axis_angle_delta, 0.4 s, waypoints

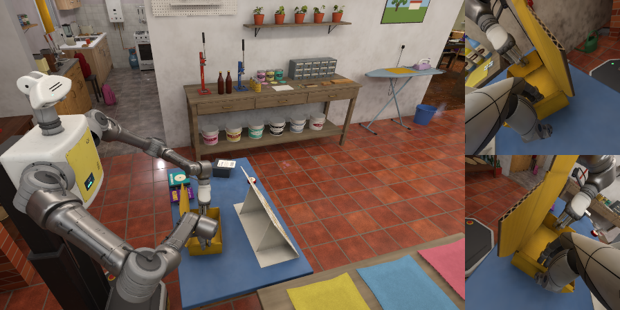R 536 -100 848, -4 -10 -99, 0 100 -10, 20, tips 17 38 133, 25 74 136, 6 75 135, -11 37 112. L 537 146 830, -5 11 -99, -3 99 12, 39, tips 14 -25 134, 26 -79 135, 7 -80 136, -11 -29 85. Base. Camera 571 -867 1821, 11 83 -54, 99 -13 0

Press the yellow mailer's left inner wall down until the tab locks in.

right position: -0.2 -0.3 -0.2; rotation: -0.35 0.75 -0.56 0.7; gripper: 1.7; thumb: 0.0 0.0 0.0; index: -0.1 -0.5 -0.1; middle: 0.0 -0.1 0.0; ring: 0.0 -0.6 -0.7
left position: -0.1 0.1 -0.1; rotation: 0.64 0.74 0.22 0.7; gripper: 3.7; thumb: 0.0 0.0 0.0; index: 0.0 0.2 0.0; middle: 0.0 0.3 -0.1; ring: 0.0 -0.1 0.1
base: 0.0 0.0 0.0
